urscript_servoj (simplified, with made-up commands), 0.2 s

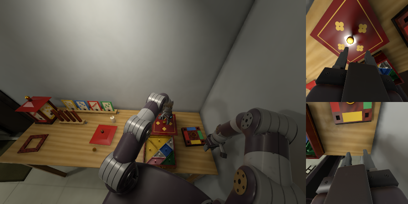R joints 2 27 32 100 0 21 -34, 420 -203 168, 0 0 -100, 53 -85 0, 38. L joints -6 65 12 63 0 40 -25, 566 137 100, -1 0 -100, -51 -86 0, 52. Torso joints 776. Base. Camera 19 31 894, 65 27 -71, 38 -92 0
right: servoj([0.0387, 0.4772, 0.5531, 1.7402, -0.0023, 0.3682, -0.5975])
right: rq_move(152)
left: servoj([-0.1016, 1.1292, 0.2099, 1.1028, 0.0021, 0.7033, -0.4402])
left: rq_move(114)
set_torso([0.776])
set_base([0.000, 0.000, 0.0000])

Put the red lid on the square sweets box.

left: servoj([-0.0728, 1.2206, 0.1572, 0.9875, -0.0032, 0.7733, -0.3833])
set_base([0.000, 0.000, -0.0005])
